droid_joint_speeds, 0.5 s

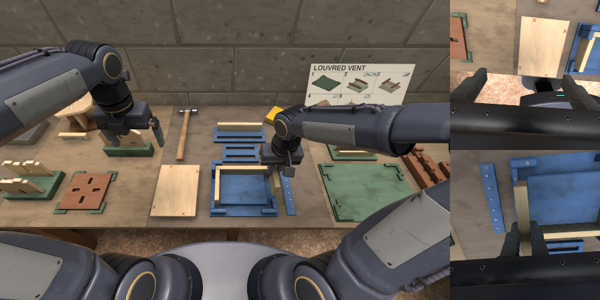R joints -17 17 -2 118 -24 53 30, 371 -157 148, 0 0 -100, -1 100 0, 14. L joints -10 4 1 101 -20 80 15, 381 231 286, 0 0 -100, 0 -100 0, 110. Torso joints 515. Base. Head 0 53. Camera 46 0 700, 60 0 -80, 0 -100 0

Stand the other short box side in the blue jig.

[0.01, 0.02, -0.02, 0.06, -0.02, -0.08, 0.04, 1.00, 0.00, 0.00, 0.00, 0.00, 0.00, 0.00, 0.00, 0.00, 0.000, 0.000, 0.000, 0.000, 0.00, 0.00]
